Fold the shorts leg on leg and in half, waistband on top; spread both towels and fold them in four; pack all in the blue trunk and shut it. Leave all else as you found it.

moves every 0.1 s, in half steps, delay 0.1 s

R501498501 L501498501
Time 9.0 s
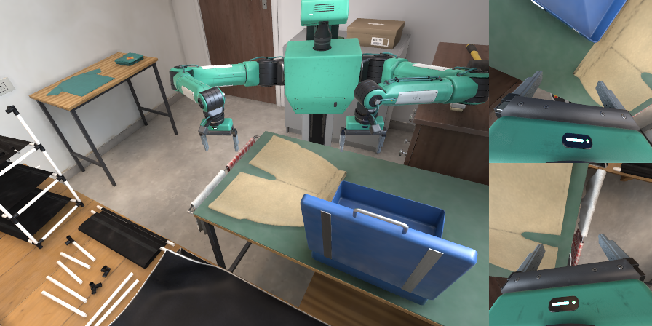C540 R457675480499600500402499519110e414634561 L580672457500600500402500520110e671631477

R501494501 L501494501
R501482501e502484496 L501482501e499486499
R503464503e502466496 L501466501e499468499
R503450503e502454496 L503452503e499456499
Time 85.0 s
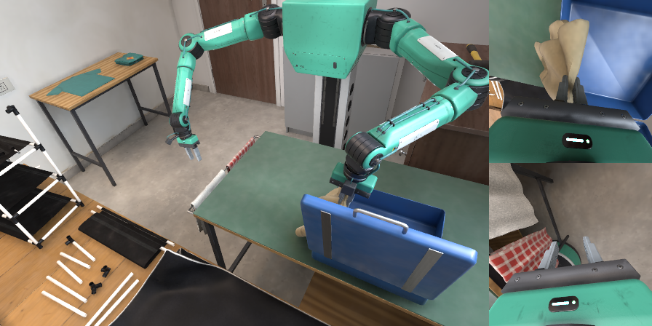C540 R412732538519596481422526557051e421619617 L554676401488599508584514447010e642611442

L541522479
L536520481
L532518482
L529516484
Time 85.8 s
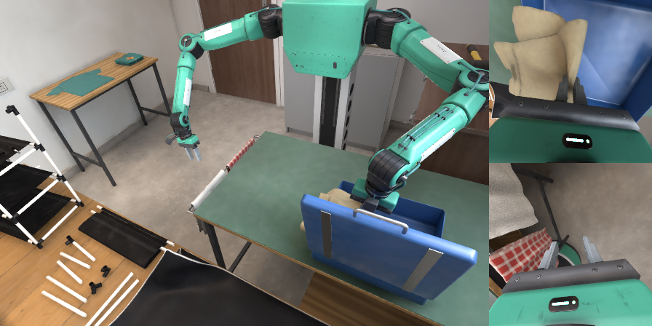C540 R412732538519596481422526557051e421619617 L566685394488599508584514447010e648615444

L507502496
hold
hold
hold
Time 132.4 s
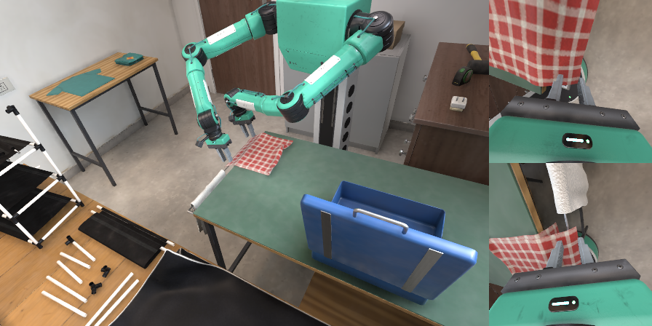C540 R455719514527595484419531549030e425627605 L482719559527595484419531549030e529647501

R510522496 L510520496
R507510499 L506510497
hold
hold
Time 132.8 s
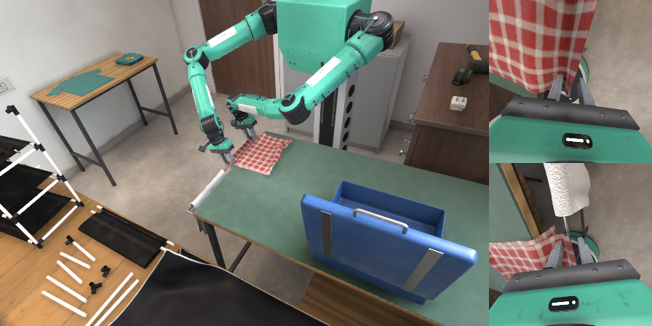C540 R457725513526595484419531549030e426630603 L483724558527595484419531549030e531650501

hold
hold
hold
R501498499500500500492 L503498500500500500492
hold
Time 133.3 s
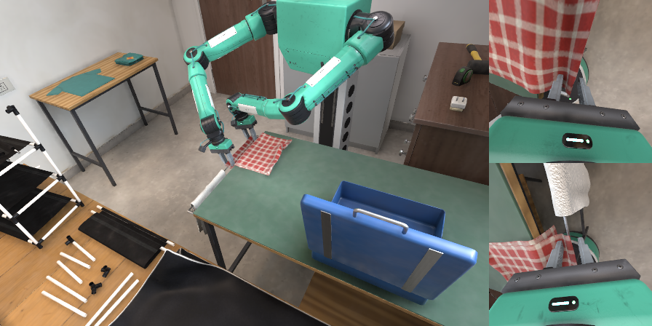C540 R457725513526595484419531549030e426630603 L483724558527595484419531549030e531650501

hold
hold
R501496501500500500492 L501498501501500501492
hold
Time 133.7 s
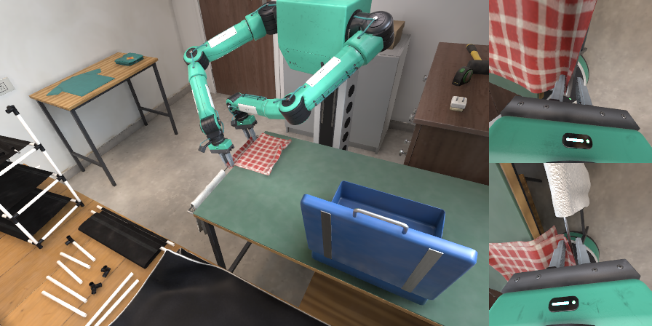C540 R457725513527595484419531549015e426630603 L483724558527595484419531549015e531650501

R501498501 L503498500
hold
hold
hold
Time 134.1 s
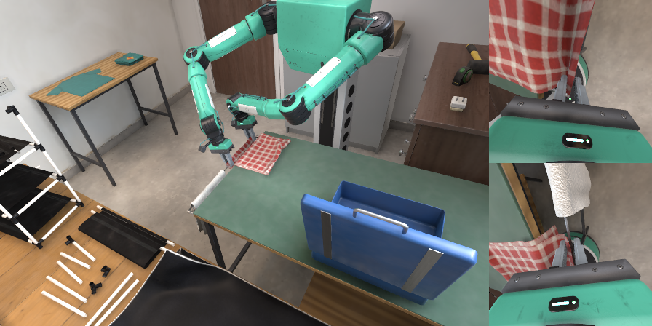C540 R457725513527595484419531549015e426630603 L483724558526595485419531549015e531650501

R501496501500500500485 L503498500499500501485
R500494503 L501496501
L501494501e494490503
R500492503 L500492500
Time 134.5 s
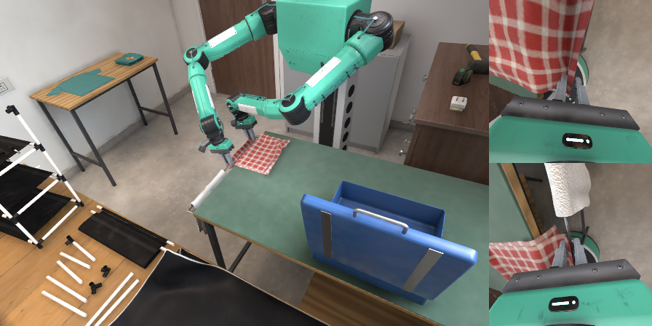C540 R457725513527595484419531549015e426630603 L483724558526595484419531549015e531650501

R500490503 L500490500
R498488504 L499488501500498500500
R498486504 L499486501
R498484504 L499484501
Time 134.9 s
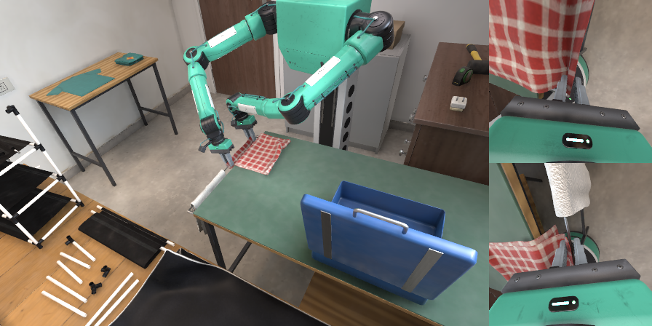C540 R457725513527595484419531549015e426630603 L483724558527595484419531549015e531649501

R497482503 L499482501
R496480504 L497480503
R496478504 L497478503
R496476504 L497476503
R494474505 L496474504
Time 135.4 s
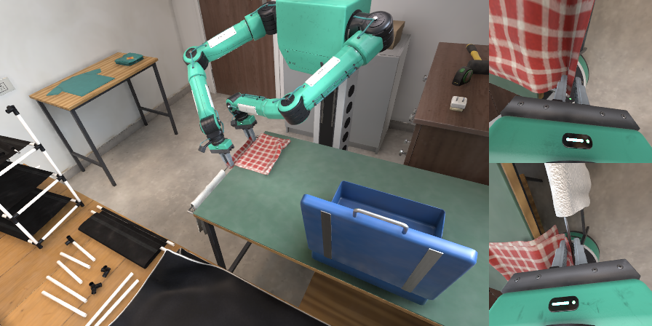C540 R457725513527595484419531549015e426630603 L483724558527595484419531549015e531649501

R494472505
R494470505 L496470504
R493466507 L494466505
R491460508 L491462505
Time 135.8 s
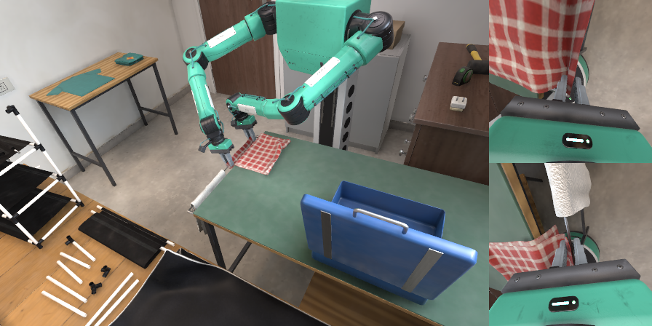C540 R457725513527595484419531549015e426630604 L483724558527595484419531549015e531649501

R490456509 L490456507
R488450508 L488450508
R487444509 L488444508
R487442509 L487442509
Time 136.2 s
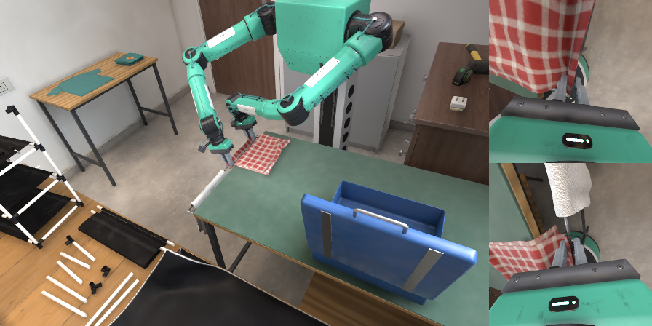C540 R457725513528595484419532549015e426630604 L483724558528595485419531549015e531649501

R487444509
hold
R507496505 L507496505500500500510
L506498503500500500500
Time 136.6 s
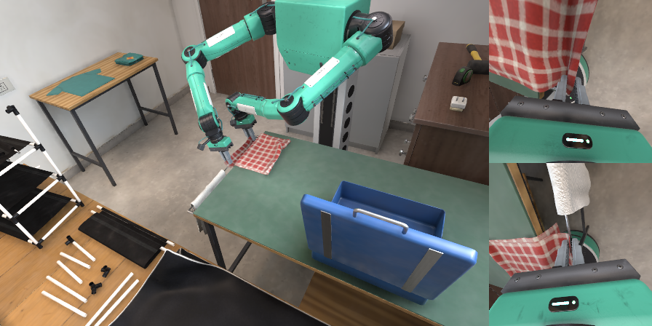C540 R456719513527595484419532549002e425627606 L483723558527595485419531550015e531648501

R510522496
L497498494500498500490
hold
hold
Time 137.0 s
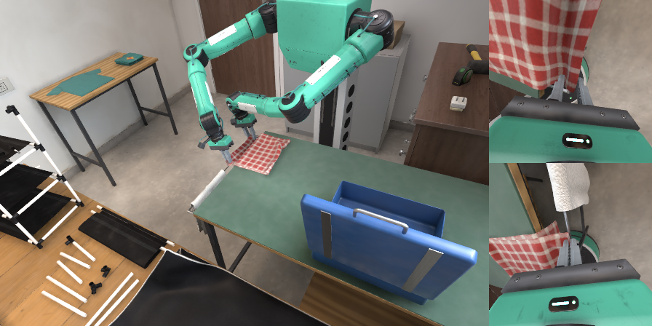C540 R457721515527595484419531549002e426629605 L483723559527595485419531550016e531649501

hold
hold
hold
hold
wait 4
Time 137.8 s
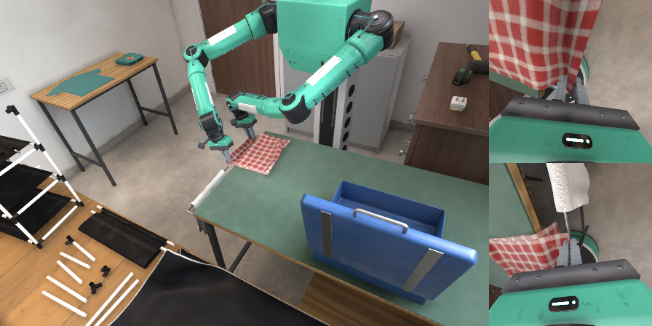C540 R457721514527595484419531549002e426629605 L483723559527595485419531550016e531649501

hold
hold
hold
hold
hold
hold
hold
hold
hold
hold
hold
L502498496497500500500
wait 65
R506508497
R504506496
R504504496
R503500497
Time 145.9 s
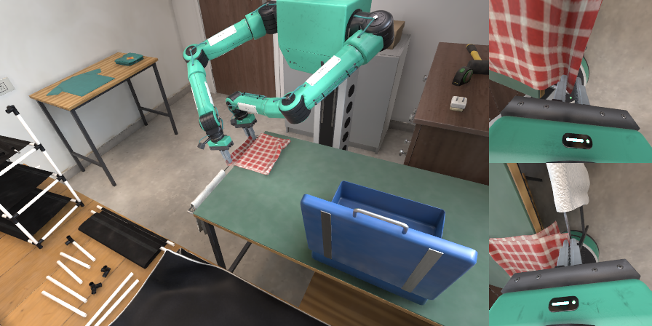C540 R457721514527595484419531549002e426629605 L483723559527595485419531550016e531649501

R503498497 L502494496
R504498499 L500492497
L499488499
R503498500 L501488501
